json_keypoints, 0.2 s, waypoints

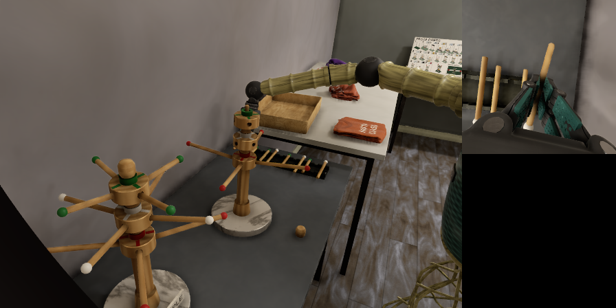R 971 -328 91, 3 29 -96, 100 -10 0, 10. Camera 330 903 756, 44 -76 -47, -86 -51 2
{"arm": {"points": [967.6, -363.5, 206.0, 956.1, -327.0, 91.3, 986.2, -329.9, 91.3]}}

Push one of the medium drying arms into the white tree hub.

{"arm": {"points": [941.2, -271.5, 274.9, 946.9, -239.4, 159.0, 964.6, -249.6, 158.9]}}
